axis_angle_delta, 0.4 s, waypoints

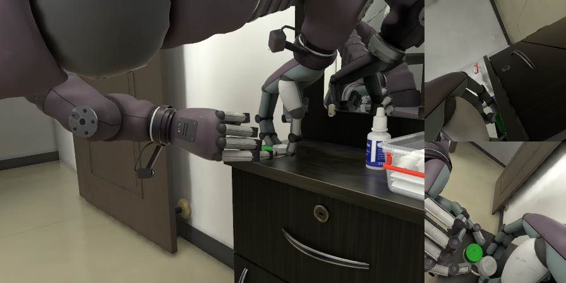R 690 -423 640, -1 1 -100, 53 85 0, 34, tips 15 18 140, 23 66 141, 6 66 141, -9 32 70, -22 32 62. L 658 -400 635, 81 -55 -21, 56 83 0, 19, tips 15 -17 140, 15 -67 141, 7 -35 80, -9 -32 70, -22 -32 63. Camera 92 -680 789, 81 54 -21, 55 -84 -4

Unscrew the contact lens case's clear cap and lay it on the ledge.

right position: -0.1 0.0 0.0; rotation: 0.29 -0.18 -0.94 0.8; gripper: 2.7; thumb: 0.0 0.6 0.0; index: 0.0 -0.6 0.0; middle: 0.0 -0.5 0.0; ring: 0.0 0.0 0.0; little: 0.0 0.0 -0.1
left position: -0.1 0.0 0.0; rotation: -0.22 -0.52 0.83 0.3; thumb: 0.0 0.1 0.0; index: 0.0 0.1 0.0; middle: 0.0 0.0 0.0; ring: 0.0 0.0 0.0; little: 0.0 0.0 0.0
